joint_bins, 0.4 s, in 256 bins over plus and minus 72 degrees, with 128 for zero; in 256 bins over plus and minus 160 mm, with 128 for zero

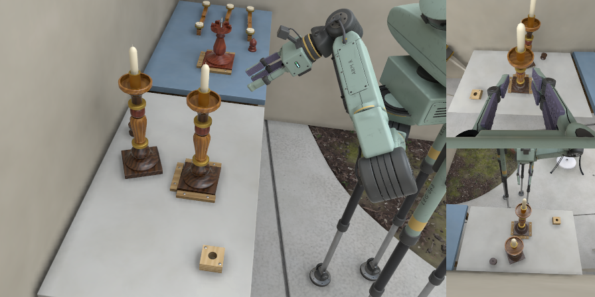R joints -59 107 35 136 84 95 -69, 579 -108 399, 72 -22 -65, -29 -96 0, 43. Torso joints 603. Camera 893 771 978, -20 -72 -66, -98 21 7

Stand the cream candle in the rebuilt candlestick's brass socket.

128 128 128 128 128 128 128 92 128
